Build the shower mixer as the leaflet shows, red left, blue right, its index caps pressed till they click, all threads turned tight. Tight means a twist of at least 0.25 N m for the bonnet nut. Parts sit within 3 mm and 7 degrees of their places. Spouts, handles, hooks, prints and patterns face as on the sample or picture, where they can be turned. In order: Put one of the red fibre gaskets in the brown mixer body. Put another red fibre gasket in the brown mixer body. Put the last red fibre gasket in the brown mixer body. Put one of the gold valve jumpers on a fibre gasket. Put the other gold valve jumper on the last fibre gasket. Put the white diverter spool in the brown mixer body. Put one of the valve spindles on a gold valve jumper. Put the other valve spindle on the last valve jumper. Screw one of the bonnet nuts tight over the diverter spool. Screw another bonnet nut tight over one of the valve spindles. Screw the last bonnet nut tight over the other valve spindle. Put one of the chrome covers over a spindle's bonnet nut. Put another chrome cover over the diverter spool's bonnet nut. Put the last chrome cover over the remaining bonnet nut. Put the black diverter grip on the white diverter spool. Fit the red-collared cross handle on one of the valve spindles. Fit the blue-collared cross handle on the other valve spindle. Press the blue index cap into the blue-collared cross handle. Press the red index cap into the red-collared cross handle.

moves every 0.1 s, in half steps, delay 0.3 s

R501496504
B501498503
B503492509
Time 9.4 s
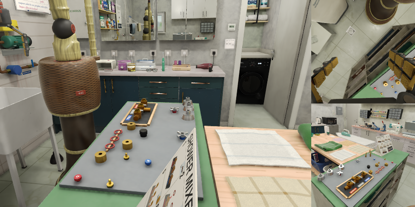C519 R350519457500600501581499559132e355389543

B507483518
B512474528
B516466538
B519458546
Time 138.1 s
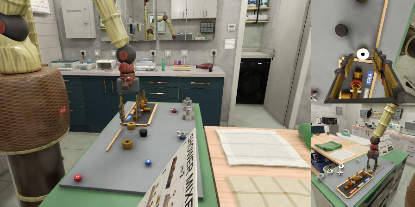C519 R469588461500600500400500496052e422425469

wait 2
R499506498
R499516498
R497528499
R500532500500500500475
R497528499
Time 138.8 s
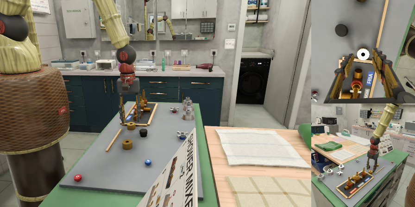C519 R469590461500600500400500496052e422425469

R497516499
R497504499
hold
hold
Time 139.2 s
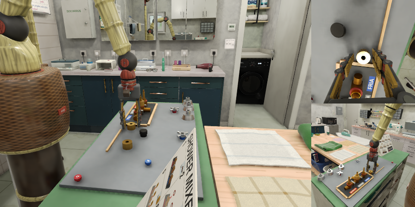C519 R469596461500600500400500496052e425430468

hold
R499498498
hold
hold
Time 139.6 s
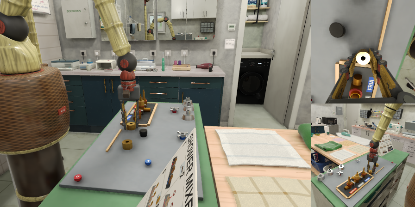C519 R469596462500600500400500496036e426431468

R499486498
R499468498
R498440501500498500500
R497414506500496500500
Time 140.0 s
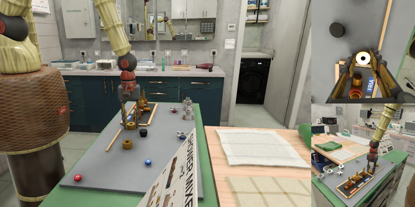C519 R469596462499600500400499496035e426431468

R499396514500492500500
R503390526500488500500
R509400543500480500500
R513416562501472502500
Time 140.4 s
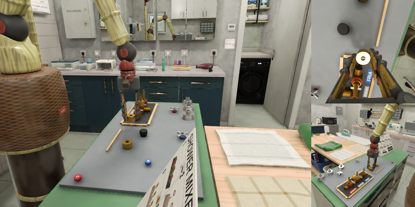C519 R469583462500600500400500494035e420423469

R515444574501468502500
R516468576501466502500
R513494566500468500500
R509508552502476499500
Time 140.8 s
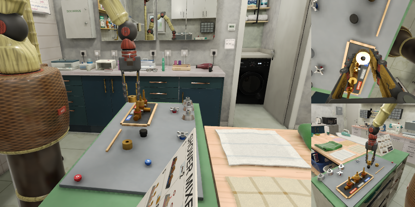C519 R471565473500600500402500479035e410411476

R505516529502486499500
R502514511
R496508500
hold
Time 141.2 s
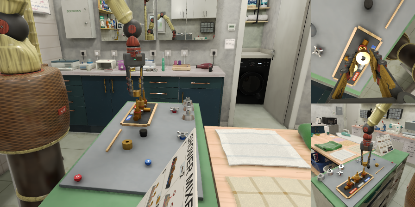C519 R475565486500600499408500460035e411410483

R497496499500498500500
hold
hold
R498506497
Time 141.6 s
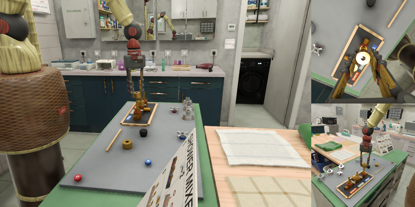C519 R475566486500600500409500459035e412412484

R498516497
R496530498
R497536499
R497540499
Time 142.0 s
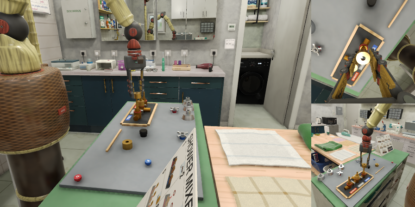C519 R475568486500600500409499458035e413412484

R499536498
R496534498
R494534497
R496526498
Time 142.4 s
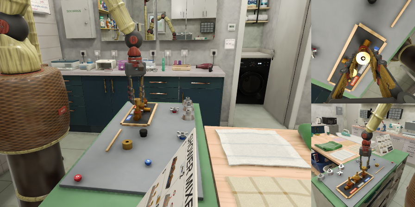C519 R475576486500600500409500458035e417417484

R497516499
hold
R499500498
hold
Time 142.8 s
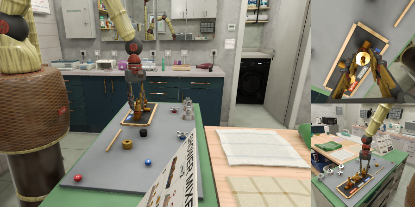C519 R474583486500600500409499458035e421422484

hold
R499500498502546499500
R499500498502590499500
R499500498501614497500
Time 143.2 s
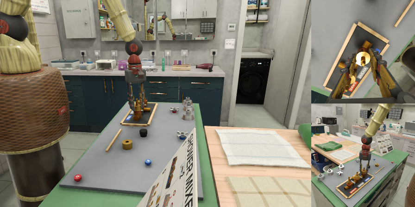C519 R474583486500600500409499458035e421423484

R499500498501616497500
R499500498501616497500
R499500498501614497500
R499500498501614497500
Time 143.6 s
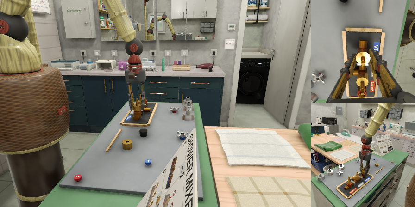C519 R475583486499600500402499517035e422423484

R499500498501616497500
R497498499501616497500
R497498499501616497500
R497498499501616497500
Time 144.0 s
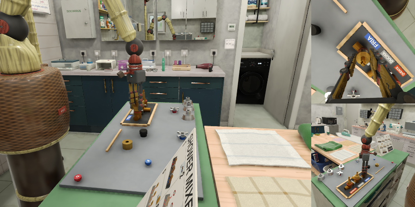C519 R475583486499600500444500583035e422423484

R497498499499616498500
R497498499499616498500
R497498499501614497500
R497498499499614498500
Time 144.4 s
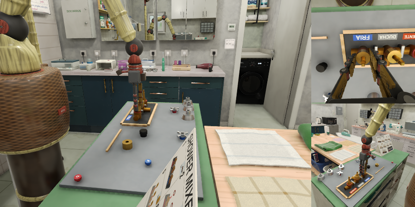C519 R475583486499600500523500597035e421423484

R497498499499614498500
R497498499501614497500
R497498499502614499500
R497498499502614499500
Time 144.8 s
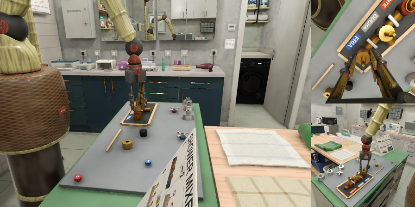C519 R475583486500600500586500550035e421423484

R497498499501614497500
R497498499501614497500
R497498499501616497510
R498498501501616497500
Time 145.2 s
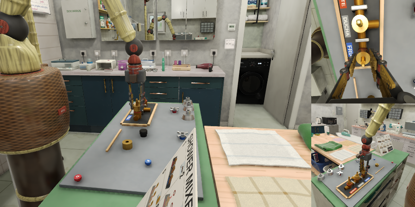C519 R474583486499600500596501472035e421423484

R498498501501606497500
R497498499501568497500
R497496499499528498500
hold
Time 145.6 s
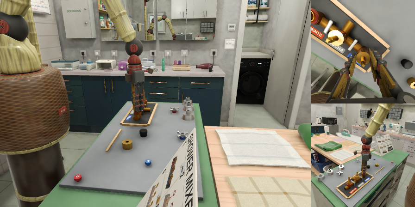C519 R474583486499600500546500411036e421423484

R499496498
hold
hold
hold
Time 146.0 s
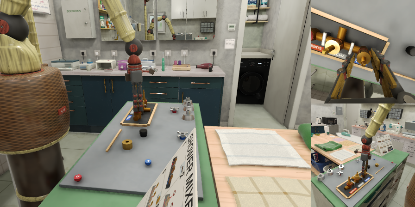C519 R474583486500600499526499403045e421423484

R497496499500454500500
R497496499500408500500
R499496498500384500500
R498498497500382500500
R496498498500382500500
R496498498500382500500
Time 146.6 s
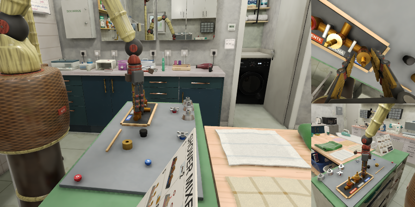C519 R474583486500600499554500416045e421423484

R497496499498384501500
R497496499498384501500
R497496499500382500500
R498496497500382500500
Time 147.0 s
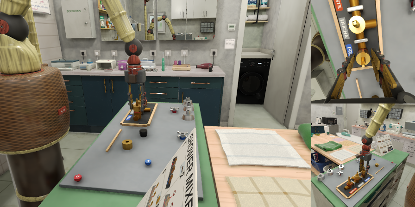C519 R474584486500600500599500484045e421423484

R498496497500382500500
R498498497498384501500
R497498499498384501500
R497496499500382500500
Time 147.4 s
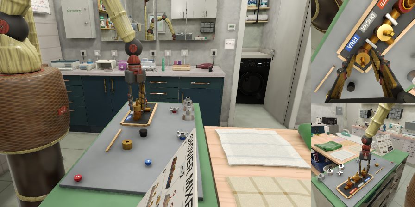C519 R474583486500600500578500563045e421423484

R497496499500382500500
R498496497500384500500
R499498498500384500500
R499496498500382500500
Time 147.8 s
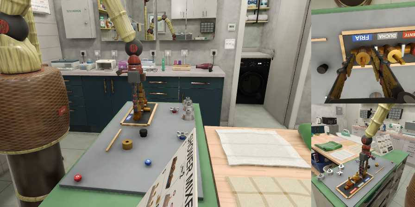C519 R474584486500600500506500600045e421423484

R497498499497382499500
R497496499499382498500
R497496499500384500500
R499496498500384500500
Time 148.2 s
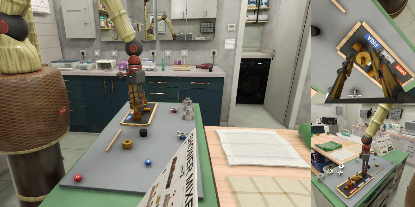C519 R475584486500600500430500571045e421423484

R497498499498382501500
R497498499498382501500
R497496499500382500500
R499496498500384500482
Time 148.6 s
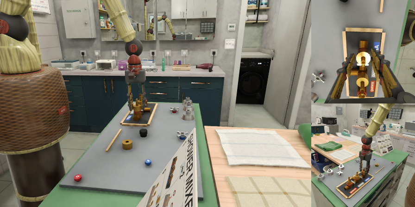C519 R475583486500600500400500496045e421423484

R496496498500384500500
R496496498500390500500
R496496498500428500500
hold
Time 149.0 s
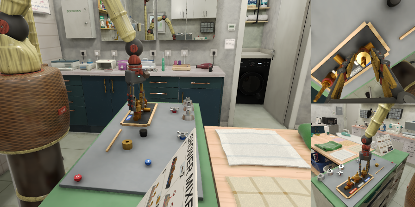C519 R475584486500600500436500423045e421423484

hold
hold
hold
hold
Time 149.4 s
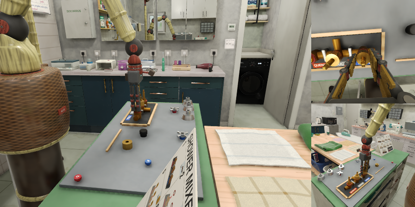C519 R475583486500600500483500401036e421423484

hold
hold
hold
hold
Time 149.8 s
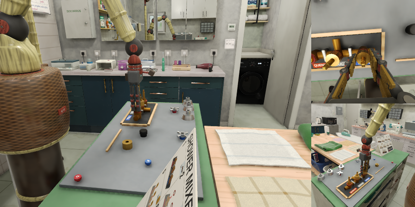C519 R475583486500600500483500401035e421423484

R496498498502546499500
R496498498502592499500
R496498498502616499500
R496498498502616499500
R497498499502616499500
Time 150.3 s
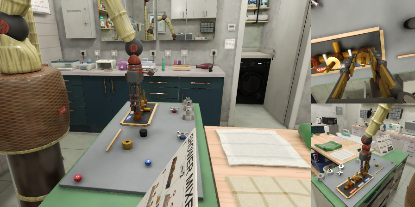C519 R475583486500600500463500407035e421423484

R497498499502618499500
R497498499502618499500
R497498499501618497500
R497498499501618497500
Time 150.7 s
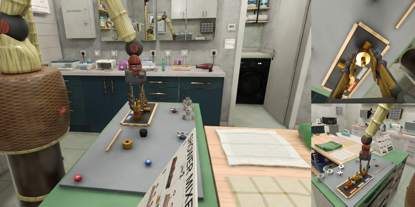C519 R475584486499600500406499465035e421423484

R497498499501616497500
R497498499501616497500
R497498499501618497500
R497498499501618497500
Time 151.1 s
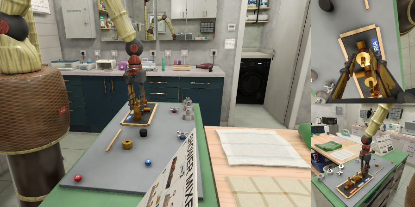C519 R475584486499600500411499546035e421423484

R497498499501618497500
R497498499500618500500
R497498499500618500500
R497498499502616499500
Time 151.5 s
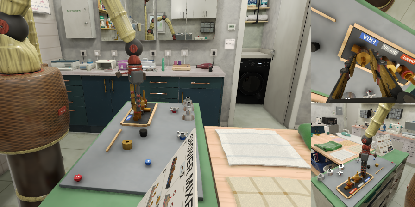C519 R474584486500600500474500597035e421423484

R497498499502616499500
R497498499502618499500
R497498499502618499500
R497498499501618497500
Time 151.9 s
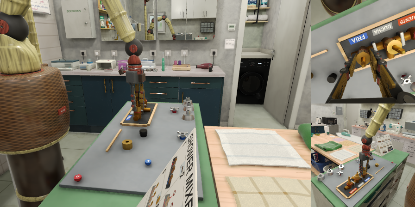C519 R474584486500600500554500584035e421423484

R497498499501618497500
R497498499501618497500
R497498499501616497500
R497498499501616497500
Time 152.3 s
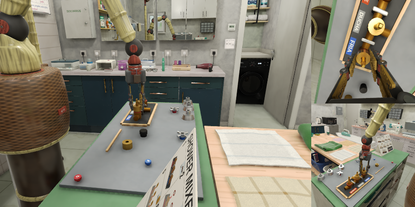C519 R474584486499600500599501516035e421423484

R496498498501618497510
R496498498501618497500
R496498498501610497500
R496498498500570500500
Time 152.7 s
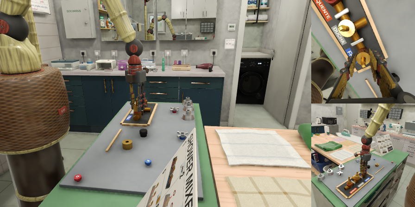C519 R474584486499600500578500438035e421423484

R497496499500528500500
hold
hold
hold
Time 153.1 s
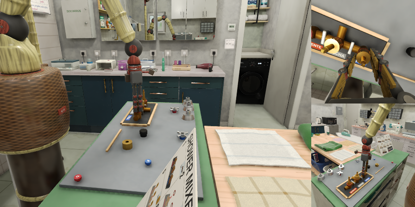C519 R474584486499600500527500404044e421423484

hold
R498498497500454500500
R496498498500408500500
R497496499500384500500
R497496499499382498500
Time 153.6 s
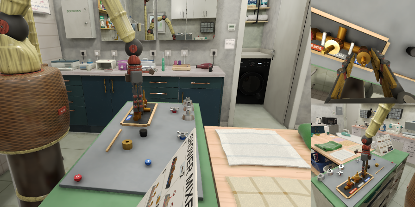C519 R474584486500600500526500404046e421423484

R499496498499382498500
R496496498498384501500
R496496498498384501500
R496498498500382500500
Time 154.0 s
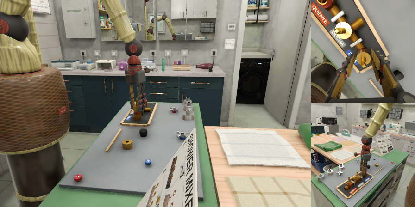C519 R474584486500600500584500446045e421423484

R498498497500382500500
R498496497498384501500
R499496498498384501500
R497496499500382500500
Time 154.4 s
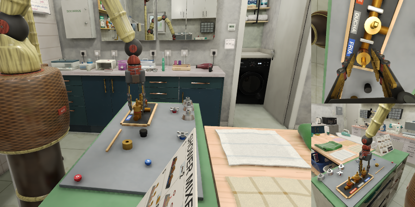C519 R474584486500600500597500526045e421423484

R497498499500382500500
R499496498500382500500
R499496498498384501500
R499496498500384500500
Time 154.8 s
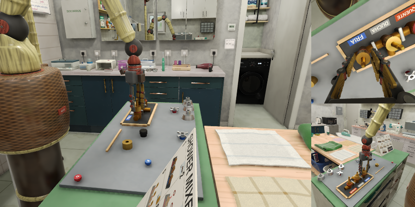C519 R474584486500600500546500589045e421423484

R497498499500382500500
R496496498500382500500
R497496499500382500500
R499496498499384498500
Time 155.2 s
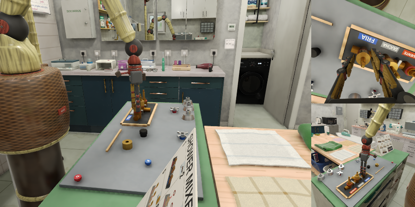C519 R474584486500600500465500594045e421423484

R499498498499384498500
R497496499498382501500
R497496499498382501500
R499496498500384500500
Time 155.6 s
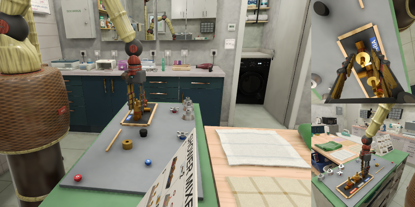C519 R474584486500600500407500537045e421423484

R496498498500384500500
R496496498500382500482
R497496499500382500500
R499496498500390500500
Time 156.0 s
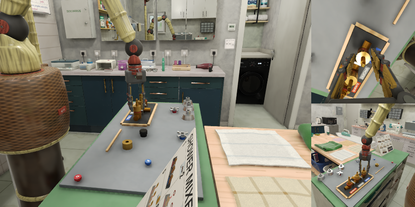C519 R474584486500600500410500456045e421423484

R497498499500430500500
R497498499500472500500
hold
hold
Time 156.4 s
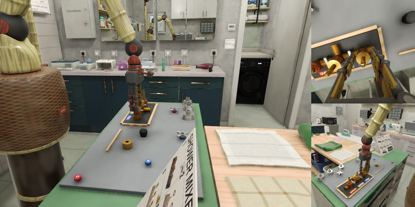C519 R474584486500600500471500404045e421423484

hold
hold
R499496498499546498500
R499496498499592498500
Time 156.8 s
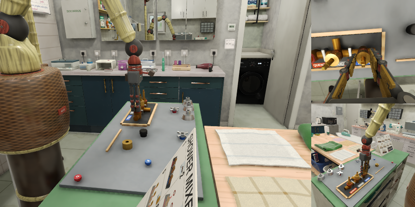C519 R474584486500600500483500401036e421423484

R499496498502616499500
R498496497502618499500
R498496497500618500500
R496496498500618500500
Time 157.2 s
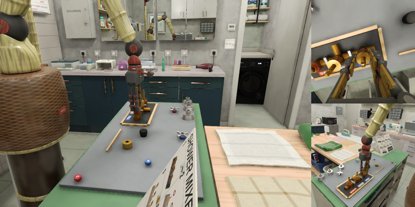C519 R474584486500600500454500411036e421423484

R496496498500616500500
R496496498502616499500
R496496498502618499500
R496496498502618499500
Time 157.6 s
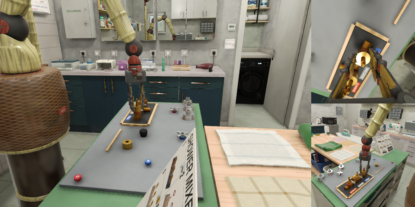C519 R474584486500600500403500475035e421423484

R496496498500618500500
R496496498502618499500
R496496498502616499500
R496496498502616499500
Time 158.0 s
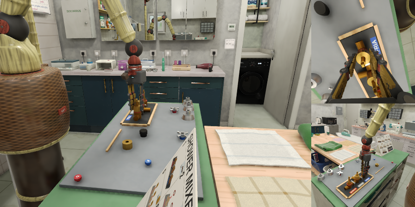C519 R475584486500600500416500555035e421423484

R495496499502618499500
R495496499502618499500
R495496499502616499500
R496496500502616499500
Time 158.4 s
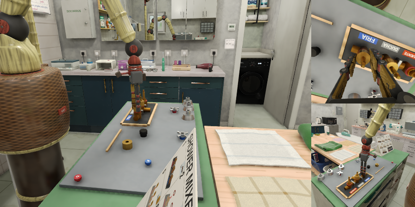C519 R475584486500600500484500599035e421423484

R496496500502618499500
R496496500502618499500
R496496500501618497500
R497496499501618497500
